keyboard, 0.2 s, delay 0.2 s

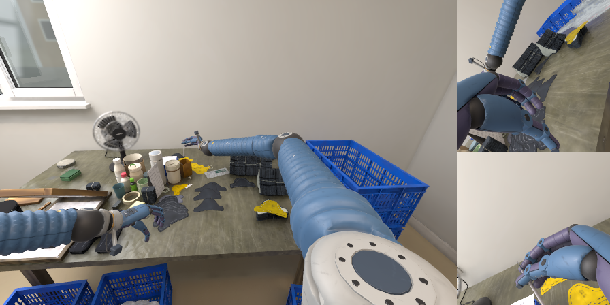R -274 481 1100, -93 22 28, 29 1 96, 2, tips 15 32 144, 23 49 142, 6 49 143, -10 43 137. L -273 571 496, 20 94 27, -56 34 -76, 50, tips 15 -9 144, 23 -73 142, 6 -74 142, -10 -74 138. Camera 707, 0 45 89, 100 -1 0

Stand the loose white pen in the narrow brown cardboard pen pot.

R> a1 f7 w2 i1 l1 x2
